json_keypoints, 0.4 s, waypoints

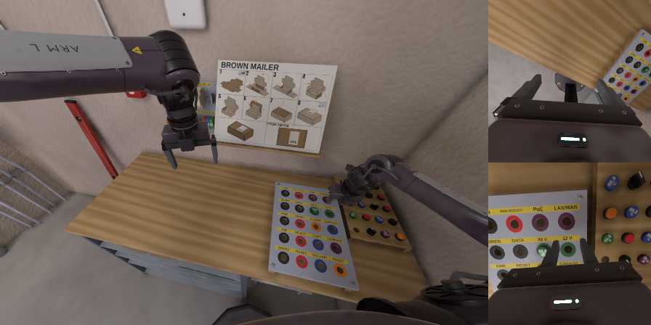R 456 -478 124, 21 -8 -97, -34 -94 0, 41. L 513 65 400, 0 0 -100, 0 -100 0, 110. Base. Camera 137 -18 738, 71 -13 -69, -18 -98 0
{"right": {"points": [430.6, -468.8, 241.1, 466.6, -449.8, 124.3, 446.1, -506.7, 124.4]}, "left": {"points": [513.4, 64.2, 520.5, 513.1, -0.4, 400.3, 513.2, 129.6, 400.7]}, "base": [0.0, 0.0, 0.000]}

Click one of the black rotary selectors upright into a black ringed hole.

{"right": {"points": [414.1, -548.7, 240.9, 427.5, -518.8, 121.6, 425.3, -579.3, 121.5]}, "left": {"points": [513.9, 65.0, 520.4, 513.4, 0.3, 400.2, 513.4, 130.3, 400.5]}}
